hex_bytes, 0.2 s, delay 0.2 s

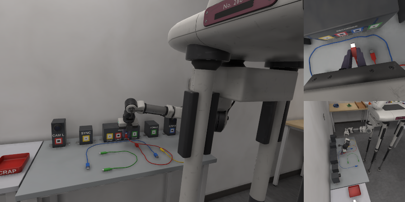R -135 399 961, -16 91 39, 93 0 37, 15. Base. Camera 468, 1 18 98, 100 -6 0

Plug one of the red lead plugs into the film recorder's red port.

8537DB85A800800800FFC800800800
